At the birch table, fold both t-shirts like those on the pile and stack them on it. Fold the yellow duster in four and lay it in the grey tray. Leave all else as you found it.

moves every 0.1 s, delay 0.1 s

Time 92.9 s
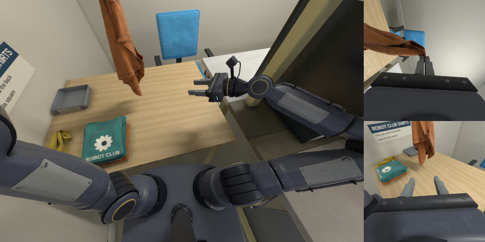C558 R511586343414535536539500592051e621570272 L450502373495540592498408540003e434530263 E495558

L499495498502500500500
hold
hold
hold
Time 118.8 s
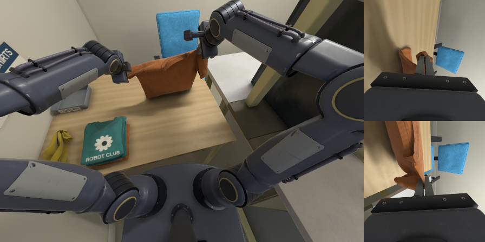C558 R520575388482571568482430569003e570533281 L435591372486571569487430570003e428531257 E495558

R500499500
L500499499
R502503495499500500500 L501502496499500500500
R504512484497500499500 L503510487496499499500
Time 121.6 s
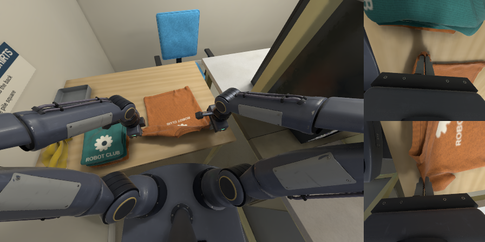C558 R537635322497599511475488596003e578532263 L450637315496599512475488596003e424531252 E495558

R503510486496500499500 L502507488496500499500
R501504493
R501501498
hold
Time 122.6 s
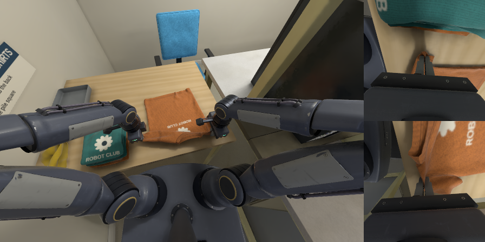C558 R539640316498600505474495597003e577532264 L451639310498600506474494596003e424531253 E495558

R504502485496500499500 L504502483496500499500
R504503483496500499500 L505503482495500499500
R504504483495500498500 L505505482495500499500
R504504484494500498500 L505506482496500499500
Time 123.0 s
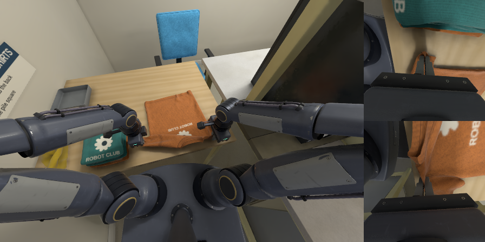C558 R540641310500600500474500597003e578532262 L453641304500600500474499597003e424531252 E495558

R504504486494500499500 L505506483496500499500
R504503489495500499500 L504505487497500499500
R503502492496500499500 L503503490498500500500
hold
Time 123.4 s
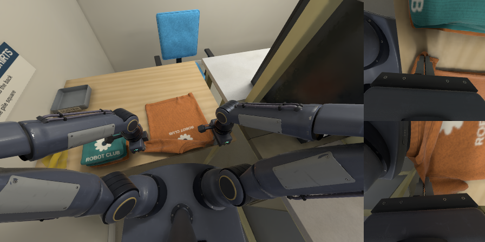C558 R542642305502600492474508596003e578532263 L455643298501600496474504597003e424531252 E495558

R500500498 L500500498499500500500
hold
hold
hold
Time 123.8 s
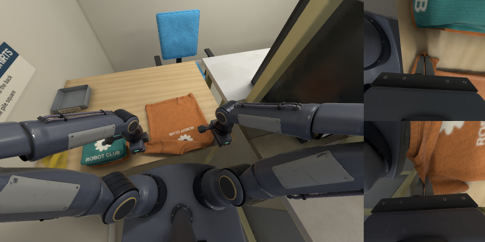C558 R542642305502600491474509596003e578532264 L455643298501600495474505597003e424531252 E495558

R500500499500500500519 L500500499
hold
hold
hold
hold
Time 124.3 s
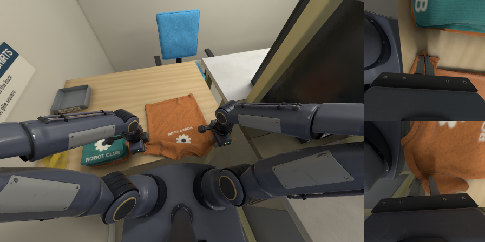C558 R542643304502600491474509596022e578532264 L455643297501600495474505597003e424531252 E495558

R500499500
hold
hold
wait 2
R499490500503497500504
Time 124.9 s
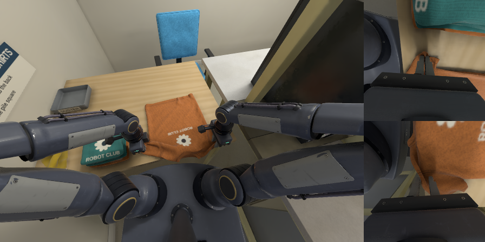C558 R542642305502600491474509596022e578532264 L455643297501600495474505597003e424531252 E495558

R498479502505494501509
R496473506506490502500
R493473510505486502510
R487477514503483501500
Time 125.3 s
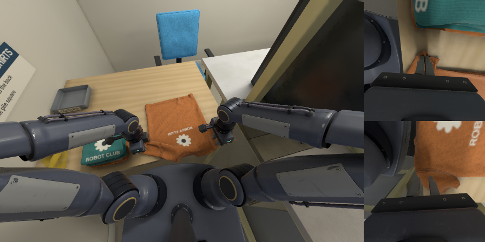C558 R541634307501600498464502593031e580533254 L455643297501600495474505597003e424531252 E495558

R482482517501482501500
R477485521500482500500
R473486524500481500503
R469488526500481500500
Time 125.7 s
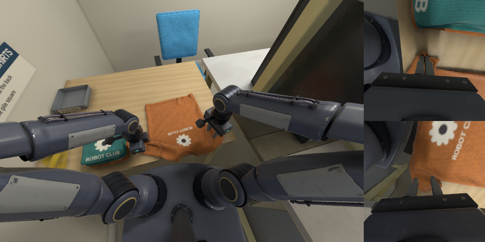C558 R534628313500600500445500583032e579533260 L455643297501600495474505597003e424531252 E495558

R468491527500482500500
R466493527500482500500
R465494527501481501503
R466496525501482501500
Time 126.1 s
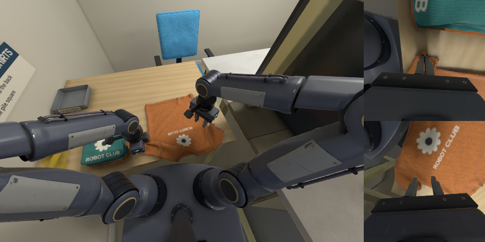C558 R521624324500600499424501565035e572532275 L455643297501600495474505597003e424531252 E495558

R465498524501482500500
R463499524500483500500
R462500524500483501500
R461501524501484501500
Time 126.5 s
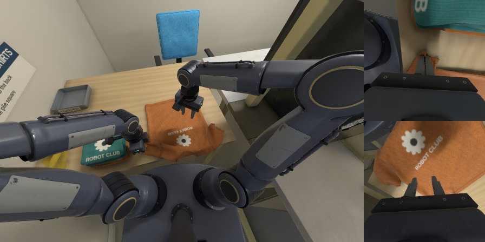C558 R506623335500600499410501544038e563535290 L455643297501600495474505597003e424531252 E495558

R461501522501485500500
R460501521500485500500
R461502521500486501500
R460503521501486501500
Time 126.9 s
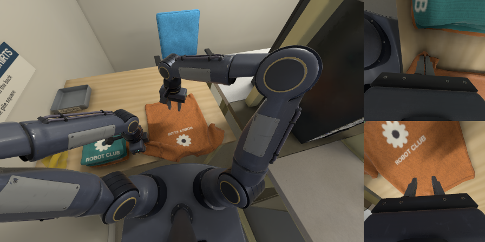C558 R488623345500600499402501520038e549542306 L455643297501600495474505597003e424531251 E495558

R459503520501485500500
R459504520501485500500
R459504519500485501500
R458505518500484501500
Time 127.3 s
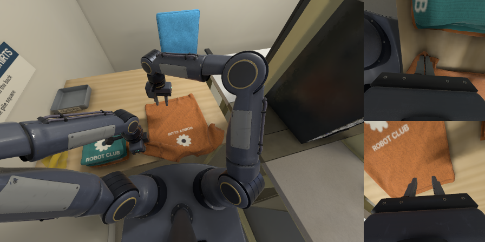C558 R473625353501600500400501502038e538549313 L455643297501600495474505597003e424531251 E495558

R459507517501484501500
R462513515501485500500
R465519512501487500500
R474520508501490500500
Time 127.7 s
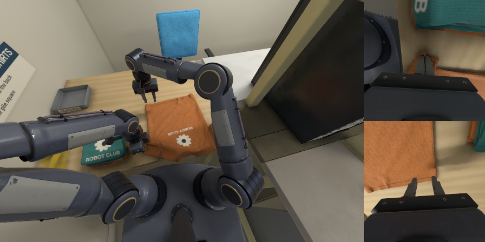C558 R454629361500600499403500477038e518564320 L455643297501600495474505597003e424531251 E495558

R484516505501494501500
R493508502
R498502500500499501500
hold
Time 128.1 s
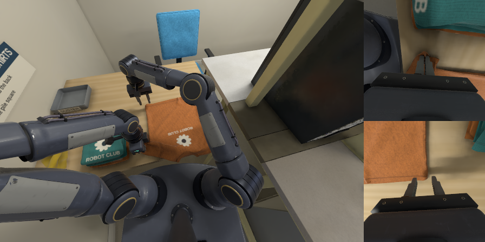C558 R448635363500600500405500469038e514569321 L455643297501600495474505597003e424531251 E495558

hold
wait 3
R502499499
hold
hold
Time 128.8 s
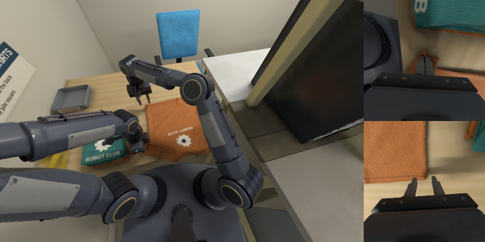C558 R448635363500600500405500469038e514569321 L455643297501600495474505597003e424531251 E495558

hold
R501503500
R501507500500501500500
R502513501500502500500
R502516501500503500500
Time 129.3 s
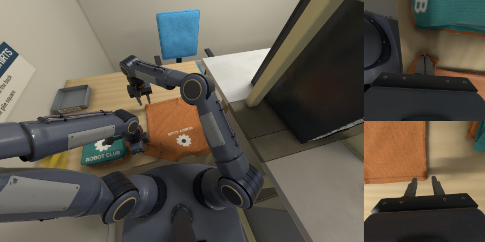C558 R448636363500600500405500469038e514569321 L455643297501600495474505597003e424531251 E495558

R501518500
R501516499501502500500
R501513499501502500500
R501509500
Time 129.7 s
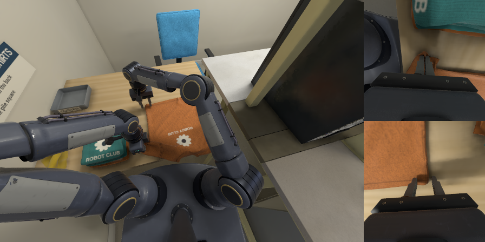C558 R448644363500600500404500473038e514571323 L455643297501600495474505597003e424531251 E495558

R501505500500501500500
hold
hold
R502500499500500500495
R503500500500500500490
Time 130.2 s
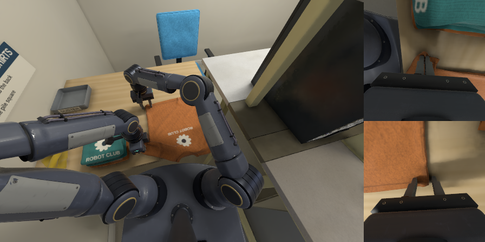C558 R448646364500600500403500474038e514572323 L455643297501600495474505597003e424531251 E495558

R504500500
R504500500500500500485
R504500500
R504500500500500501494
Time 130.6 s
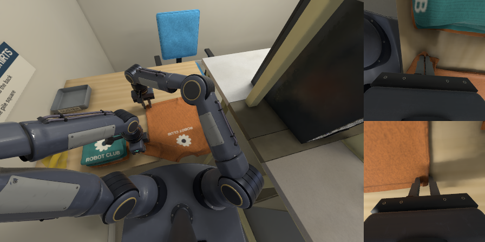C558 R449646364500600500403500474023e514571323 L455643297501600495474505597003e424531251 E495558

R504500500
R504500500500500500497
R503500500
R504500500500500500493
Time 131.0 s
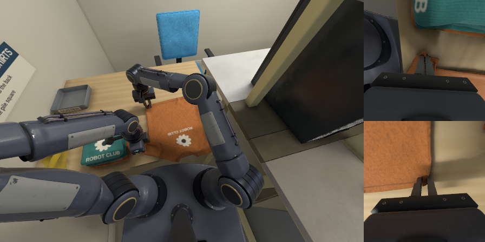C558 R451646364500600500403500474014e516571323 L455643297501600495474505597003e424531251 E495558

R505500500500500500493
R505500500500500500495
R504500500
hold
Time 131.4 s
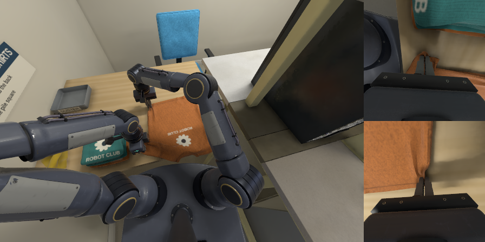C558 R452646365500600500403500475003e517570324 L455643297501600495474505597003e424531251 E495558

hold
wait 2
R500492502501500501500 L501492499501500499500
R499483505502501502500 L501484500502500499500
R497472507504503503500 L501475500504500499500
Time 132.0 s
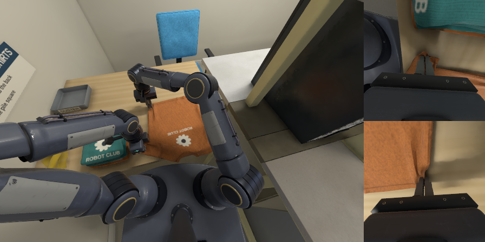C558 R452645365500600501403500474003e517570323 L455642297502600495474505597003e423532250 E495558

R496466509505504503500 L502470501504500498500
R497462510506504503500 L503466502505499498500
R498463511506504503500 L504466503504500498500
R498462512506504503500 L504465503505500498500
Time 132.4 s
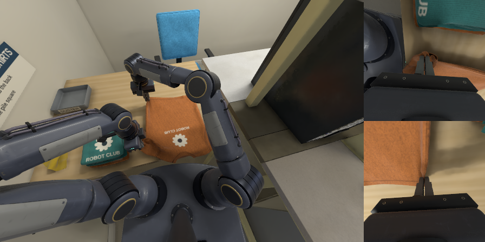C558 R451633369496600507402498479003e518566321 L455631298504600502474499597003e416535239 E495558

R499463511506505503500 L505465504505500498500
R502463511506505504500 L506465505505501498500
R506462513507506504500 L509464507505502498500
R509465513507505504500 L511466509505502497500
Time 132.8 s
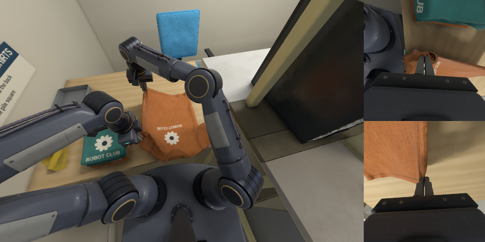C558 R450617374492598516401495485003e518562318 L457616300507599509474493596003e410539232 E495558

R512465514507505504500 L513466510506501497500
R515466515507505504500 L513467511506501498500
R517467515506506504500 L514468511505501498500
R519468514506506504500 L514469511505501498500
